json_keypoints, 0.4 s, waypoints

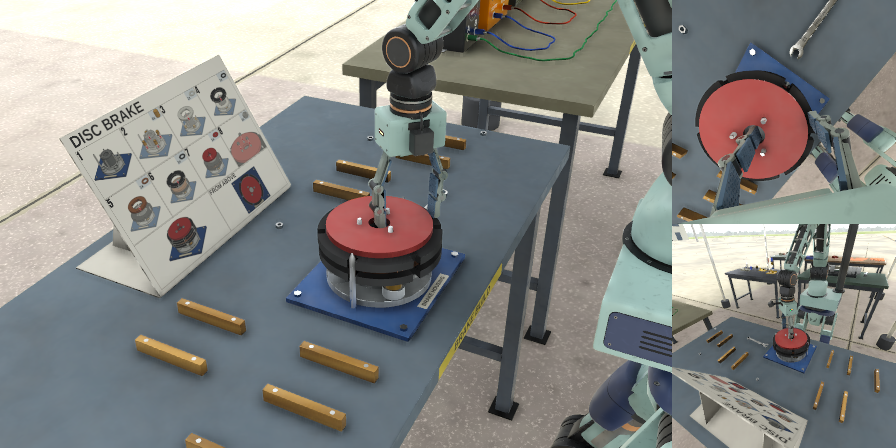R 439 -42 125, 1 -1 -100, -66 -75 0, 83. Base. Camera 39 918 758, 41 -74 -53, -88 -47 -3
{"arm": {"points": [438.3, -41.0, 244.5, 473.2, -3.7, 124.3, 404.9, -81.1, 124.8]}, "base": [0.0, 0.0, 0.000]}

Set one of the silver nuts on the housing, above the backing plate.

{"arm": {"points": [437.7, -40.7, 263.8, 472.8, -3.3, 143.6, 404.4, -80.8, 144.0]}}
